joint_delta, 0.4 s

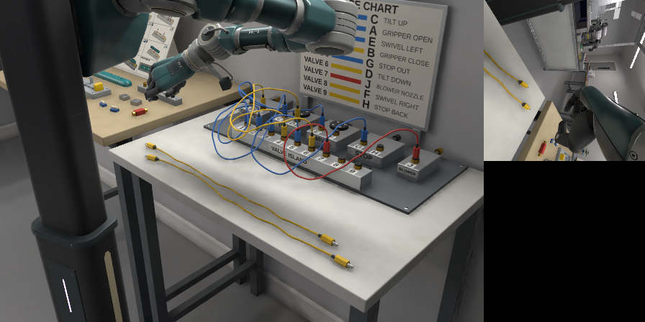R joints 66 40 -97 115 -73 38 64, 351 91 153, 31 62 -72, -90 44 -1, 10, tips 17 29 107, 17 65 108, 7 43 74, -10 40 66, -21 39 59. Torso joints 842. Base. Camera -656 -643 600, 79 39 -46, 43 -90 -2

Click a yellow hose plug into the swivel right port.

R412396496349530540344501t500500500i500500500m500500499r500500500l500500500 B500500500
